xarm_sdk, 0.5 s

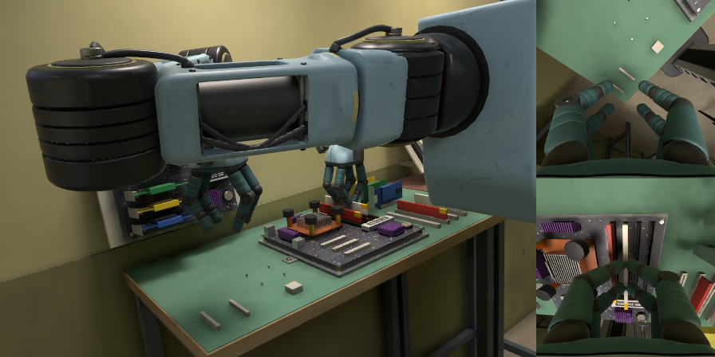R 476 -72 69, 0 8 -100, 1 -100 -8, 0, tips 19 -7 130, 19 7 131, -19 8 130, -19 -7 130. L 346 300 151, 0 0 -100, -79 -62 0, 33, tips 19 24 131, 19 -24 131, -19 -24 131, -19 24 131. Base. Camera -227 592 350, 82 -54 -22, -57 -82 -11
right.set_servo_cartesian([476.1, -72.3, 68.6, -175.5, 0.0, 0.3])
right.set_gripper_position(0)
right.move_thumb(18.6, -7.2, 129.5)
right.move_index(18.6, 7.5, 130.5)
right.move_middle(-18.6, 7.6, 130.1)
right.move_ring(-18.6, -7.3, 130.0)
left.set_servo_cartesian([345.9, 300.2, 151.0, 180.0, 0.1, -51.9])
left.set_gripper_position(249)
left.move_thumb(18.6, 24.4, 131.0)
left.move_index(18.6, -24.5, 130.9)
left.move_middle(-18.6, -24.2, 131.2)
left.move_ring(-18.6, 24.4, 131.2)
base.move(0.0, 0.0, 0.0)

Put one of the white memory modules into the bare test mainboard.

right.set_servo_cartesian([476.4, -72.9, 48.7, -175.2, 0.0, 0.3])
right.move_thumb(18.6, 24.0, 106.1)
right.move_index(18.6, -37.3, 86.1)
right.move_middle(-18.6, -36.3, 87.6)
right.move_ring(-18.6, 36.0, 87.7)
left.set_servo_cartesian([345.7, 300.1, 151.2, 180.0, 0.2, -51.9])
left.move_thumb(19.2, 24.7, 131.4)
left.move_index(18.6, -24.3, 130.9)
left.move_middle(-18.6, -23.8, 131.2)
left.move_ring(-18.6, 24.2, 131.2)
base.move(0.0, 0.1, 0.0)
